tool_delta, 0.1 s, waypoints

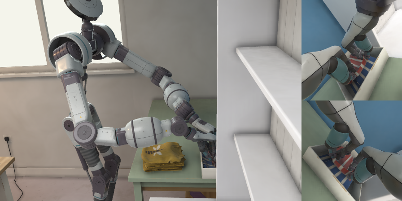R 257 828 1347, 28 95 -17, 95 -25 18, 0, tips 22 44 153, 30 63 154, 7 61 155. L 266 827 1434, 26 95 -17, -73 31 61, 0, tips 20 -43 152, 29 -61 154, 7 -60 153. Base. Camera 1685, -2 35 94, 100 7 0

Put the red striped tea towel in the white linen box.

R501496499509502500500t503531487i498481491m500489494 L503505501493506500500t504473489i500520491m500509495 B500500500
